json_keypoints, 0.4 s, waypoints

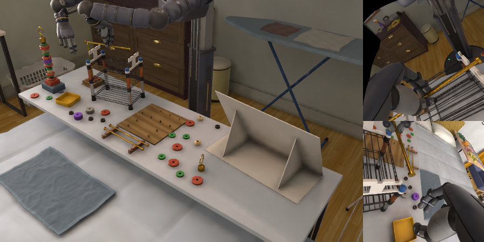R 660 -60 275, 0 0 -100, 17 98 0, 27, tips 15 26 124, 24 68 125, 6 68 125, -10 40 66, -21 39 60. L 527 88 325, -1 0 -100, 84 54 -1, 5, tips 15 -36 125, 24 -57 126, 6 -56 126, -10 -41 65, -21 -40 58. Base. Camera 1143 1618 982, -47 -68 -57, -83 56 0
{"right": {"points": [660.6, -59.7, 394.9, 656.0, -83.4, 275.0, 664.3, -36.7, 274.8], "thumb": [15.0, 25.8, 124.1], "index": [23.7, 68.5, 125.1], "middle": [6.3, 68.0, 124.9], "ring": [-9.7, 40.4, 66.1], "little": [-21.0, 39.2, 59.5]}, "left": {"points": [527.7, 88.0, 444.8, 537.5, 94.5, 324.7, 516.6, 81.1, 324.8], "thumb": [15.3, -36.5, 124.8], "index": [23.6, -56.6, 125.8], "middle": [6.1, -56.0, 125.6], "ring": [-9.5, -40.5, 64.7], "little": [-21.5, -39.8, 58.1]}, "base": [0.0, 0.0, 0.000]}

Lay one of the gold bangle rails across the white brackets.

{"right": {"points": [660.5, -60.2, 394.9, 655.9, -83.9, 275.0, 664.2, -37.2, 274.8], "thumb": [15.2, 26.5, 124.1], "middle": [6.3, 67.6, 125.0], "ring": [-9.7, 40.4, 65.9], "little": [-21.6, 39.2, 59.4]}, "left": {"points": [527.4, 87.6, 440.9, 535.2, 92.8, 320.8, 518.3, 82.0, 320.9], "thumb": [15.3, -39.8, 123.9], "index": [23.3, -55.0, 125.3], "middle": [5.8, -53.7, 124.8], "ring": [-9.6, -40.6, 64.9], "little": [-21.1, -39.8, 57.3]}}
